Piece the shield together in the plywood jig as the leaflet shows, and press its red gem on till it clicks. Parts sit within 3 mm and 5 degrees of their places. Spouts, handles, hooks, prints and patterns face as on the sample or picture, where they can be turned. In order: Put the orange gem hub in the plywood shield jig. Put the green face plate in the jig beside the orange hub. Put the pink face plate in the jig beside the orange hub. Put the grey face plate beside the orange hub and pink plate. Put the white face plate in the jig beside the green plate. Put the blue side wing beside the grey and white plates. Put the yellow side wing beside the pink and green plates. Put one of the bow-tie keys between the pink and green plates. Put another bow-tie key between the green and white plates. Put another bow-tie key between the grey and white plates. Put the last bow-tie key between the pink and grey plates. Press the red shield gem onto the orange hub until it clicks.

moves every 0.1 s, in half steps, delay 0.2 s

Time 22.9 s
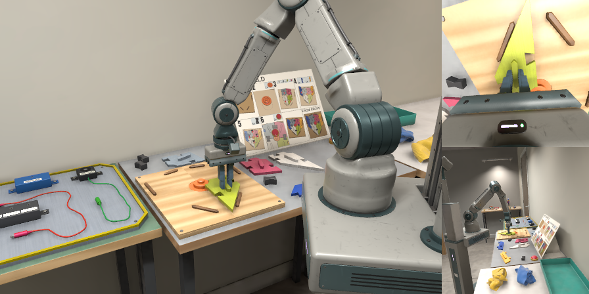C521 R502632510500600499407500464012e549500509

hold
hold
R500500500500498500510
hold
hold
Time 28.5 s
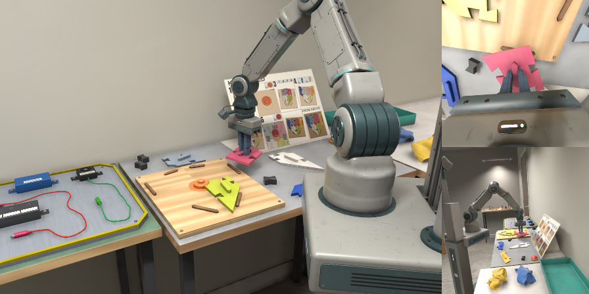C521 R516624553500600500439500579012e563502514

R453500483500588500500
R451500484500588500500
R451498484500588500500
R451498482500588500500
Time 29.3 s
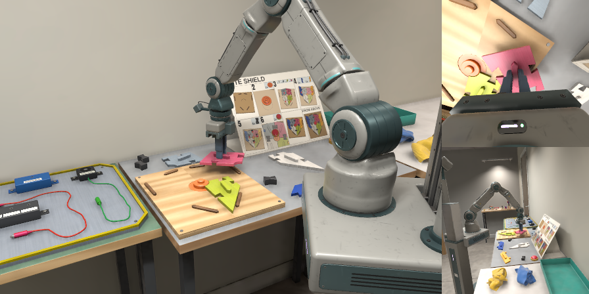C521 R497624546500600499554501584012e539500505

R456500484503582501500e459506475
R460502485502574499500
R470512488500558500500
R478522491500540500500
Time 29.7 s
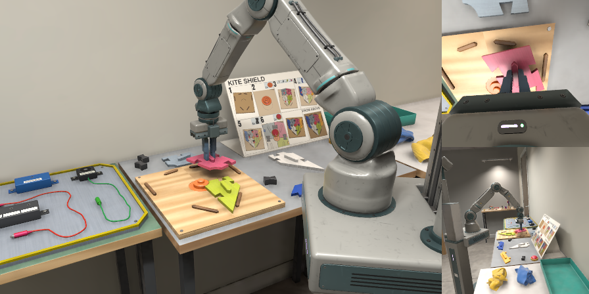C521 R488624543500600500591500540012e529502499

R490528495501522502500
R496522500
R500514500
hold
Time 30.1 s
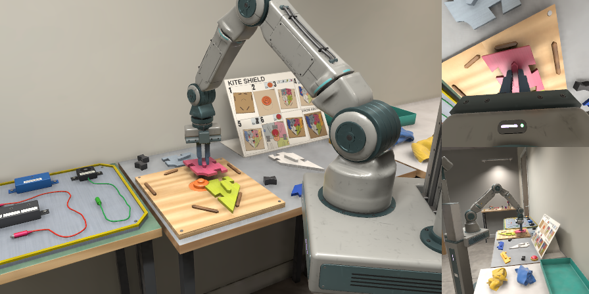C521 R484628541499600500599501516012e523504497

hold
hold
R502504499497500499500
R500510500
R500514500
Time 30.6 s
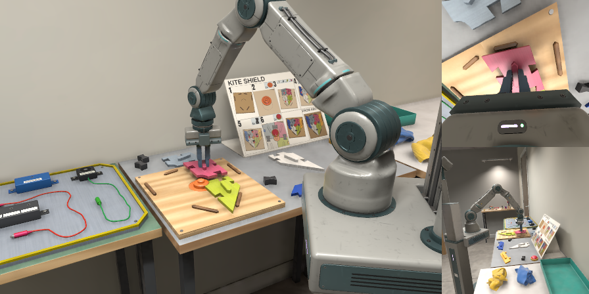C521 R484629541499600500599501516012e523505498

R500514500
R502514499
R500512500
hold
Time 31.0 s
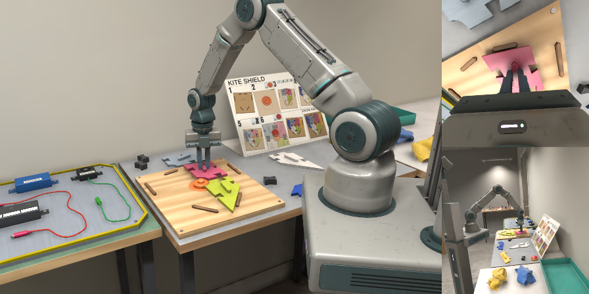C521 R484632541500600499599500516012e522507499

hold
R500500500
hold
hold
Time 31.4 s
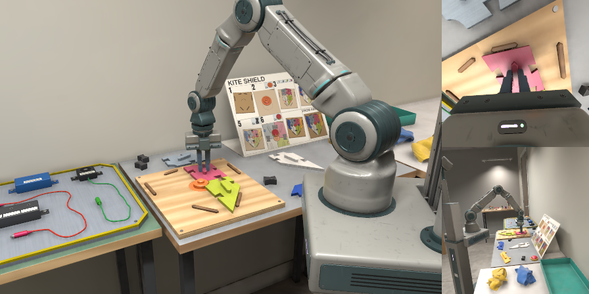C521 R484633542500600499599500516012e522508499

R500500500500502500510
hold
hold
hold
R500492500
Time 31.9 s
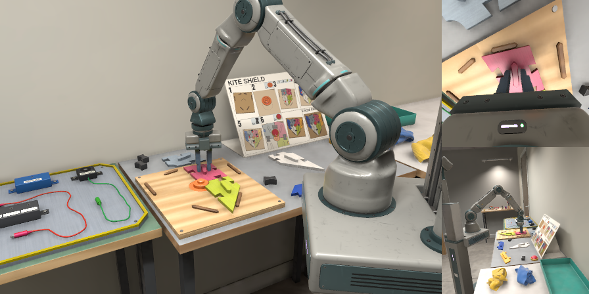C521 R484633542500600499599500515022e522508499

R500478500
R498462505500504500500
R493452515500510500500
R481456535500526500506
R468472559500542500500
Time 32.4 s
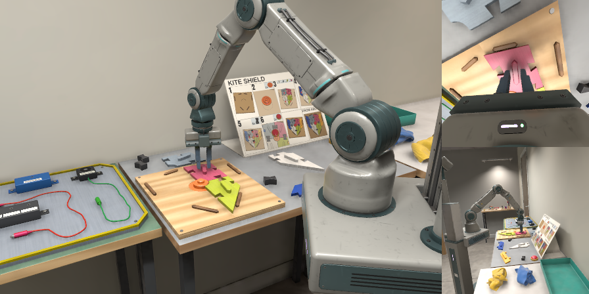C521 R484629542500600499599501515022e523506498

R457490580500560500500
R447498600500574500500
R443502604502578499500
R446506601502576499500
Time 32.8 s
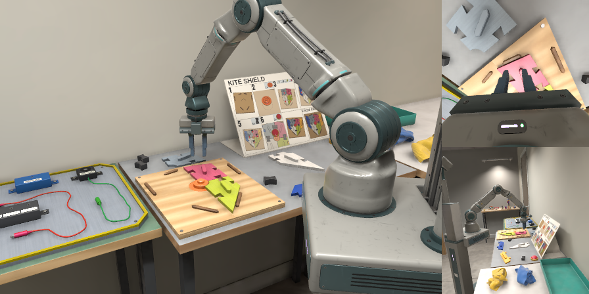C521 R478623552500600499599500488028e520509499

R456516582502562499500
R468528563501546502500
R480536539501528502500
R490534519501514502500
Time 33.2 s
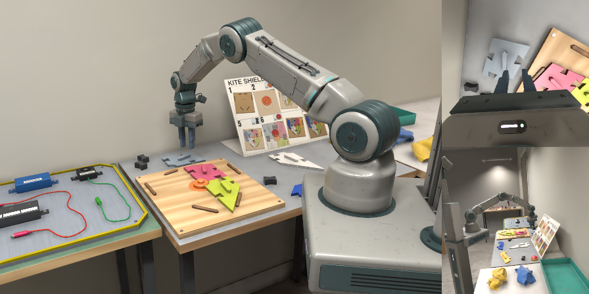C521 R468624572500600499581499441028e512529506

R498522505502504499500
R500510500
hold
hold
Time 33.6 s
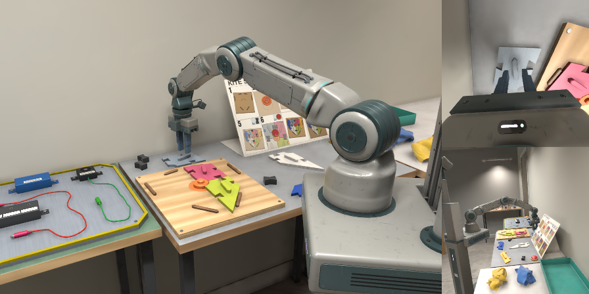C521 R465631577500600499572500431028e510539510

hold
R499510498
R499520498
R499530498
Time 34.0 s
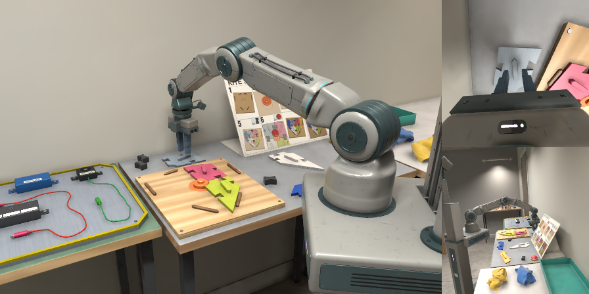C521 R465631577500600500572500431028e510539510

R498528501501500502500
R500522500
R500512500
R500504500
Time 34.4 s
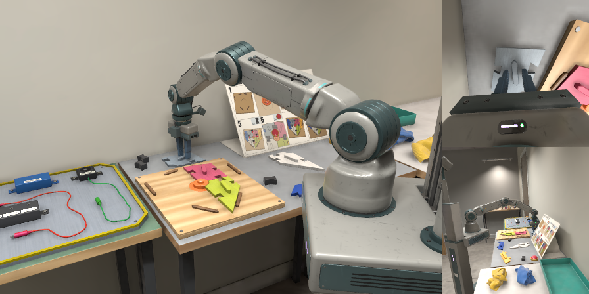C521 R465636577499600500572500431028e510542510

hold
R500502500500500500472
hold
hold
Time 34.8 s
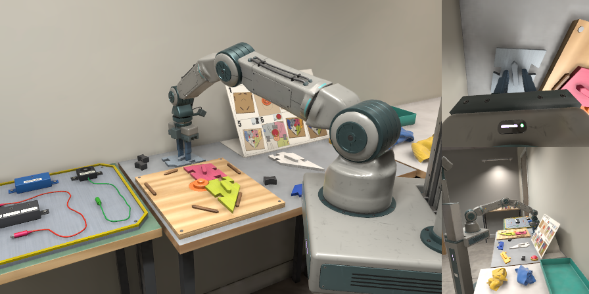C521 R465637577499600500572500431028e510542511

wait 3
R500486500
R499468498
R500444494500494500500
R500438483500484500500
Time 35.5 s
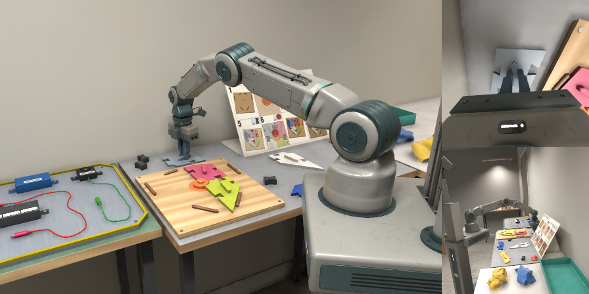C521 R465637577499600500572500431012e510542511

R498446467500466500500
R500464447499448498500
R499482428499430498500
R499492417499418498500
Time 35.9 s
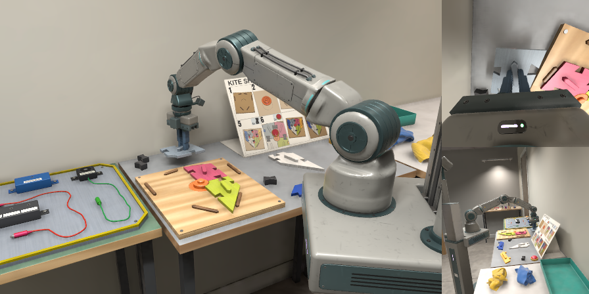C521 R465626574499600500580501440012e511532507

R498500409500412500500
R498500407500410500500
R500500406500408500500e521448477
R498498409499410498500e521456482
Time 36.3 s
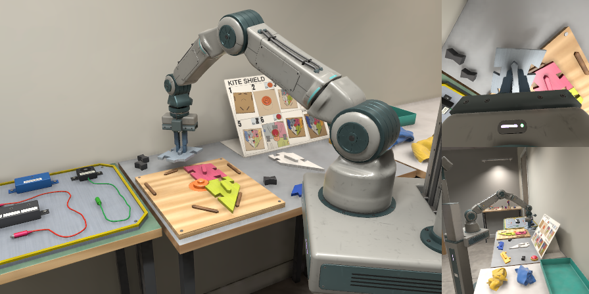C521 R464624558500600500599500489012e512519501

R499500415497416499500
R497502422497424499500
R499512439500442500500
R499520458500460500500
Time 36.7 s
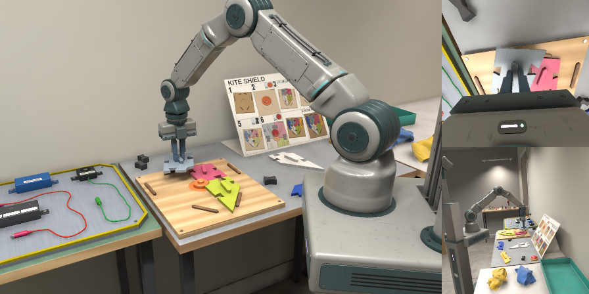C521 R464624540500600500587500549012e516510496

R501524478500478500500
R500522494
R500514500
hold
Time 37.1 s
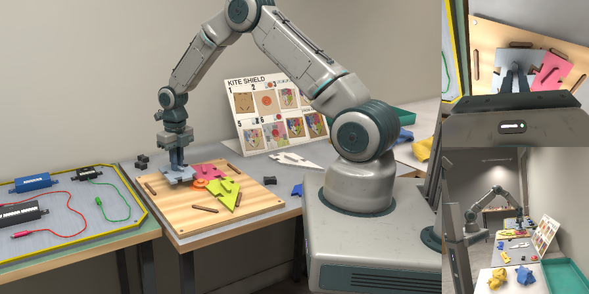C521 R464627530500600500568500573012e517509495

hold
R502498499
hold
R500502500
R500506500498500501500
R500510500
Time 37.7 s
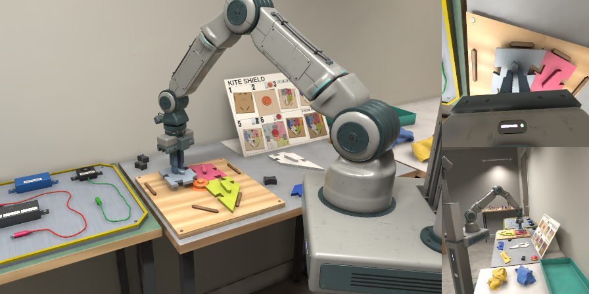C521 R464629530500600500568500574012e516509495

R500514500
R500514500
R500514500
R500510500
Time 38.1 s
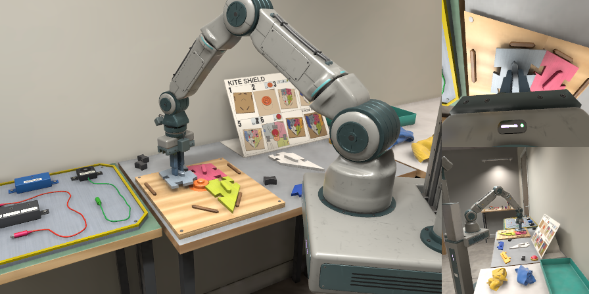C521 R464631530499600499568501574012e516511496

hold
R500500500
hold
hold
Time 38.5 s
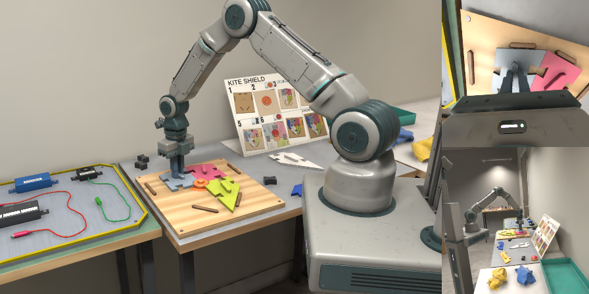C521 R464633530499600499568501574012e515512497

hold
R500500500499500498510
hold
hold
hold
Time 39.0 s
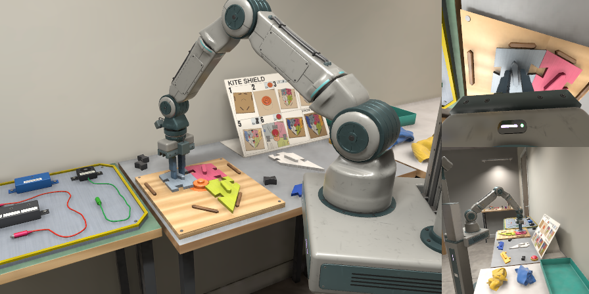C521 R464633530500600499568501574022e515512497

R500496500
R500484500
R503470501
R515458505
R529454510500502500506
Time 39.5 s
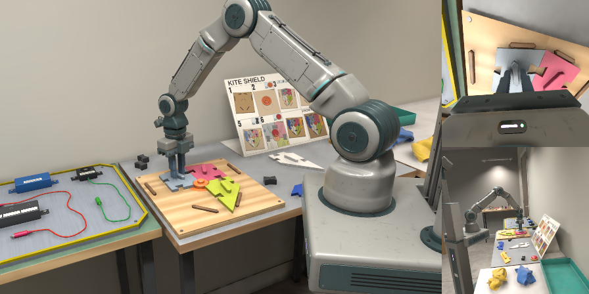C521 R464631530500600499568501574022e515512496

R556464524
R581480536500504500500
R610496549500506500500
R625500556500508500500
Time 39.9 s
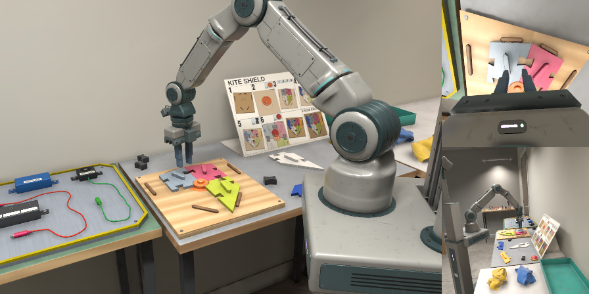C521 R472624534500600499568501573028e521505495

R635500559500508500500
R637498558500508500500
R635498559500508500500
R634500557500508500500
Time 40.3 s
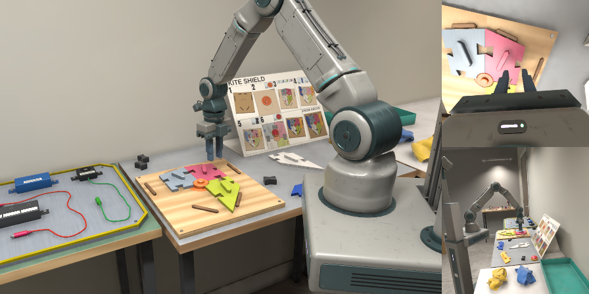C521 R496623545499600499572501569028e533500500

R635500559500508500500
R637500558500508500500
R635500559502508499500
R632500558502508499500
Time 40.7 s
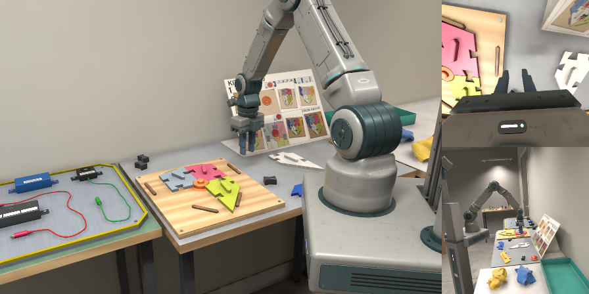C521 R523623556499600499576501565028e548498506

R624504552499508498500
R613508548499506498500e565516527
R587522538500504500500
R561532527500504500500
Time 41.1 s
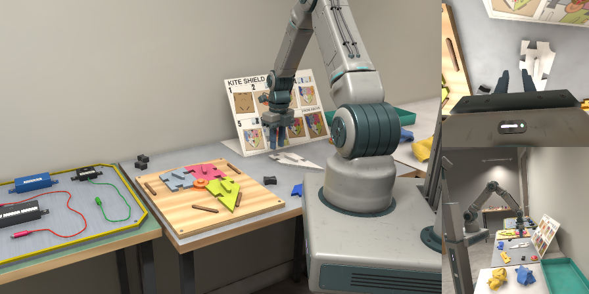C521 R549624567499600499579501561028e562499511

R530536512
R512530504
R502516499502500499500
hold
